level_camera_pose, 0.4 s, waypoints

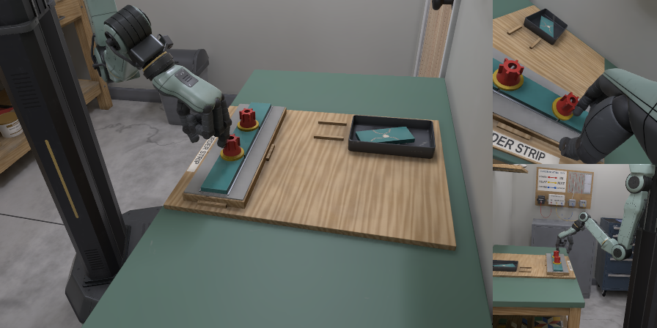R -118 465 772, 1 100 0, 92 -1 -39, 26, tips 20 26 148, 19 90 151, 8 53 89, -13 48 80. Camera 555, -4 57 82, 100 7 0
R470616443501600500592499461026t500500500i500500500m500500500r500500500

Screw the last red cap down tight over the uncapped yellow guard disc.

R474617450500600500595500469024i500494499
